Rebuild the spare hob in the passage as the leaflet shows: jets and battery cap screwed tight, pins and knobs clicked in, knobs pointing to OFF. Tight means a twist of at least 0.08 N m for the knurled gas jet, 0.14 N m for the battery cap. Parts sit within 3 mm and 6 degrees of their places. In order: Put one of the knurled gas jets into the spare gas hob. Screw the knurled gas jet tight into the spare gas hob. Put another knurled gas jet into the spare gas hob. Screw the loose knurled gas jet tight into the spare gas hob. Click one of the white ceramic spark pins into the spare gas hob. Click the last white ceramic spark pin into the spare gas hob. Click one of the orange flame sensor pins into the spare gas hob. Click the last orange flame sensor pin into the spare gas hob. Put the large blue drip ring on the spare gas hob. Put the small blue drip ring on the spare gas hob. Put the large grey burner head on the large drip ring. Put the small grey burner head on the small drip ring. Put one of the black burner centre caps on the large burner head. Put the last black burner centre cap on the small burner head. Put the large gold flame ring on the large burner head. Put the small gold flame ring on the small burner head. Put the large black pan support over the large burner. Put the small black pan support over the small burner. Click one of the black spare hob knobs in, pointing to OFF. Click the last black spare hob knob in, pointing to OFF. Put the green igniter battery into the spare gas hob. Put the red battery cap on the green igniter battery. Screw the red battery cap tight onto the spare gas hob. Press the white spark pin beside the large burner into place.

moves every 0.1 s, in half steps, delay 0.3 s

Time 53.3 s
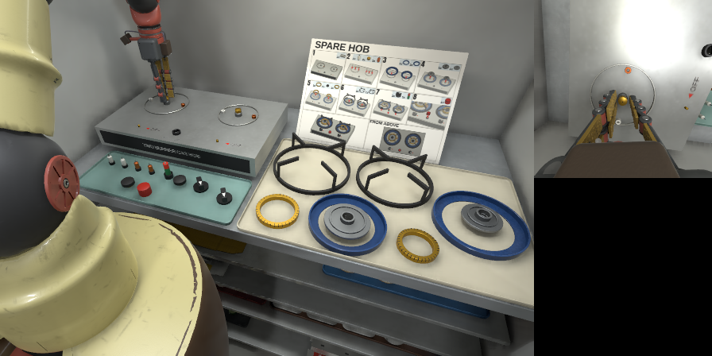C541 R417612490500600500499500400026e426492398

R500494497501384502500
R502496496500386500500
R502496496500386500500
R500496497501386502500
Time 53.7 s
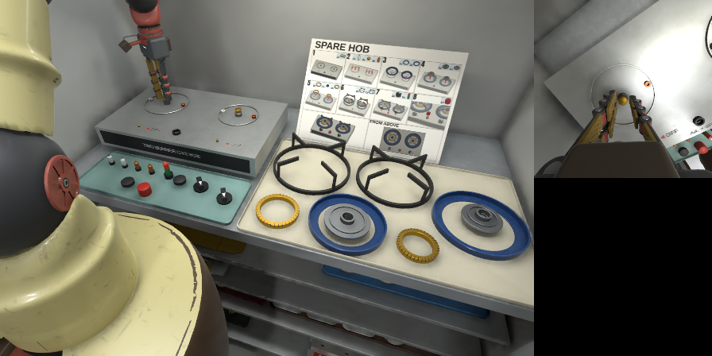C541 R417612490500600500581500441026e426492398

R502496499501386502500
R503496498502384499500
R502496496502384499500
R500496497501386502500
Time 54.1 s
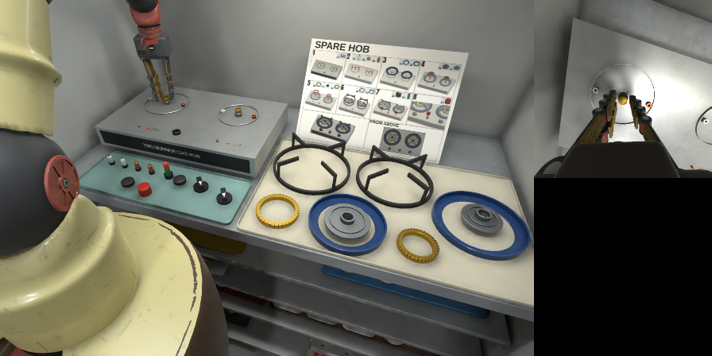C541 R417612490500600500598500520026e426492398

R500496497501386502500
R502496499500384500500
R500494497500384500500
R500494497501386502500
